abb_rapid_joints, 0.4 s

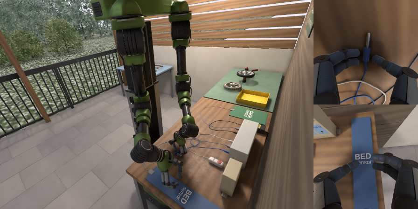R joints 49 -12 106 52 -102 37, 413 -380 926, 59 -1 -81, -2 -100 0, 26, tips 0 -22 129, 12 21 131, -12 21 131. L joints -54 13 64 28 -108 29, 262 -146 805, -7 -16 -98, -92 38 1, 26, tips 0 22 130, 12 -21 131, -12 -21 130. Torso joints 754. Base. Camera 634 -726 1574, -57 65 -50, 78 61 -9
T_ROB_R: MoveAbsJ [48.7,-12.3,106.1,51.7,-102.1,36.6], vmax, fine, tool0;
T_ROB_R: g_MoveTo 25.8;
T_ROB_R: Set_thumb [0.0,-21.7,129.3];
T_ROB_R: Set_index [11.5,21.3,130.6];
T_ROB_R: Set_middle [-11.5,21.3,130.9];
T_ROB_L: MoveAbsJ [-53.8,12.6,64.5,28.1,-107.6,28.9], vmax, fine, tool0;
T_ROB_L: g_MoveTo 26.0;
T_ROB_L: Set_thumb [0.0,22.2,129.7];
T_ROB_L: Set_index [11.5,-20.9,130.5];
T_ROB_L: Set_middle [-11.5,-21.0,130.5];
Set_torso [754.5];
Set_base [0.0,0.0,0.0];

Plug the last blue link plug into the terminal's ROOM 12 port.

T_ROB_R: MoveAbsJ [48.7,-12.3,106.1,51.7,-102.0,36.6], vmax, fine, tool0;
T_ROB_R: g_MoveTo 26.2;
T_ROB_R: Set_thumb [0.0,-22.3,128.9];
T_ROB_R: Set_index [11.5,22.1,130.5];
T_ROB_R: Set_middle [-11.5,22.1,130.6];
T_ROB_L: MoveAbsJ [-53.9,12.4,63.9,27.9,-106.4,28.4], vmax, fine, tool0;
T_ROB_L: g_MoveTo 24.6;
T_ROB_L: Set_thumb [0.0,20.1,129.6];
T_ROB_L: Set_index [11.5,-18.8,130.6];
T_ROB_L: Set_middle [-11.5,-18.9,130.4];
Set_base [0.1,0.0,0.0];
